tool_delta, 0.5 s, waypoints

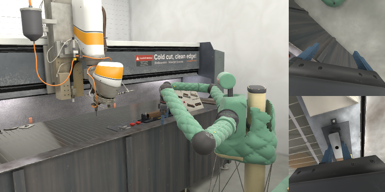R 222 505 2554, -1 100 0, 69 0 -73, 27. L 125 419 1642, -4 98 20, -31 18 -93, 110. Base. Camera 613, 0 15 99, 100 3 0

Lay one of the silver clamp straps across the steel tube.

R499502501499501501473 L500500500500500500500 B500500500
